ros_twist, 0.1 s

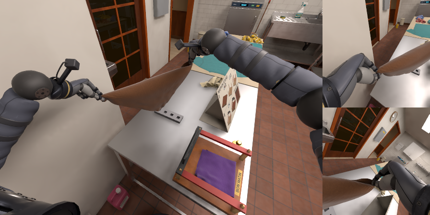R 747 29 412, 36 10 -93, 89 26 37, 0, tips 14 41 125, 17 51 126, 6 45 62, -10 43 56, -22 42 51. L 464 355 347, 29 -44 -85, -84 -55 0, 0, tips 15 -41 125, 16 -54 126, 6 -45 63, -10 -43 56, -22 -42 51. Base. Head 14 45. Camera 129 20 696, 69 17 -71, 24 -97 0

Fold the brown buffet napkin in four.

right_twist: {linear: {x: 0.000, y: 0.000, z: 0.000}, angular: {x: 0.00, y: 0.00, z: 0.00}}
right_gripper: {position: 0.000}
right_thumb: {thumb_x: 0.000, thumb_y: 0.000, thumb_z: 0.000}
right_index: {index_x: 0.000, index_y: 0.000, index_z: 0.000}
right_middle: {middle_x: 0.000, middle_y: 0.000, middle_z: 0.000}
right_ring: {ring_x: 0.000, ring_y: 0.000, ring_z: 0.000}
right_little: {little_x: 0.000, little_y: 0.000, little_z: 0.000}
left_twist: {linear: {x: 0.000, y: 0.000, z: 0.000}, angular: {x: 0.00, y: 0.00, z: 0.00}}
left_gripper: {position: 0.000}
left_thumb: {thumb_x: 0.000, thumb_y: 0.000, thumb_z: 0.000}
left_index: {index_x: 0.000, index_y: 0.000, index_z: 0.000}
left_middle: {middle_x: 0.000, middle_y: 0.000, middle_z: 0.000}
left_ring: {ring_x: 0.000, ring_y: 0.000, ring_z: 0.000}
left_little: {little_x: 0.000, little_y: 0.000, little_z: 0.000}
cmd_vel: {linear: {x: 0.000, y: 0.000}, angular: {z: 0.00}}
head: {pan: 0.00, tilt: 0.00}
